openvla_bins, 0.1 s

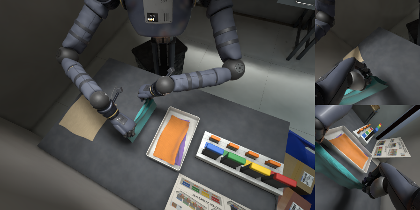R -131 129 798, -2 61 79, 89 37 -26, 0, tips 13 32 125, 23 46 124, 3 47 125, -11 43 56, -22 42 51. L -43 -36 881, 6 48 88, 89 38 -27, 0, tips 14 -43 123, 23 -56 125, 6 -56 124, -10 -43 56, -22 -42 51. Base. Camera 891, -6 -48 -88

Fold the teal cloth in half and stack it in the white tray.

130 129 127 128 128 128 0 128 128 128 128 128 128 128 128 128 128 128 128 128 128 128 130 129 128 128 128 128 0 128 128 128 128 128 128 128 128 128 128 128 128 128 128 128 128 128 128
